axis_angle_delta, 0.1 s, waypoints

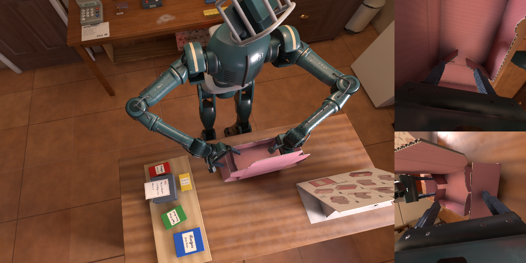R 457 -135 992, 22 69 -69, 22 -72 -65, 100. L 469 120 946, 2 -1 -100, -100 6 -2, 68. Base. Camera 699 -327 1984, -39 7 -92, 22 98 -2

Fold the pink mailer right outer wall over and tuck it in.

right position: -0.1 -4.1 -3.2; rotation: -0.15 0.99 0.02 3.3
left position: -0.3 0.0 -1.2; rotation: 0.01 0.81 -0.59 1.1; gripper: 6.8
base: 0.0 0.0 0.0
